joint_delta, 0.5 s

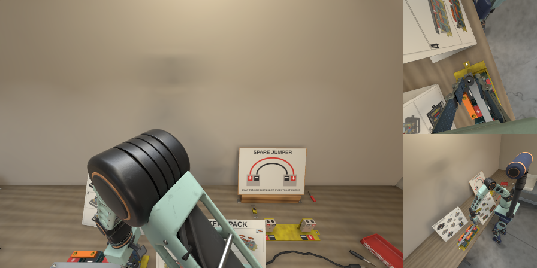R joints -61 36 -1 112 1 32 -22, 255 394 119, 0 0 -100, -99 15 0, 33. Torso joints 450. Base. Camera 12 135 798, 90 0 -44, 0 -100 0

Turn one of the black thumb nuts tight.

R623507648501340509023500
